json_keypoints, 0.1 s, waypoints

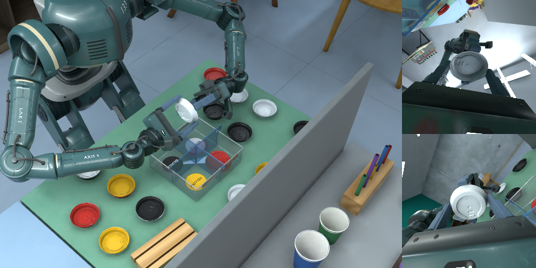R 430 -10 987, 4 100 8, 70 3 -71, 83. L 429 6 988, -10 -99 10, 71 0 71, 82. Base. Camera 1116 -802 2072, -41 52 -75, 76 65 3
{"right": {"points": [424.8, -129.7, 977.0, 393.5, -11.6, 1022.9, 465.7, -8.7, 950.1]}, "left": {"points": [440.7, 124.5, 976.3, 465.3, 5.6, 1023.9, 393.0, 5.7, 951.5]}, "base": [0.0, 0.0, 0.000]}

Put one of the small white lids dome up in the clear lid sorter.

{"right": {"points": [425.7, -130.2, 977.3, 394.5, -12.0, 1022.1, 465.2, -9.1, 950.5]}, "left": {"points": [440.6, 124.6, 977.0, 469.5, 5.3, 1028.1, 388.5, 6.0, 947.4]}, "base": [0.4, -0.3, 0.000]}
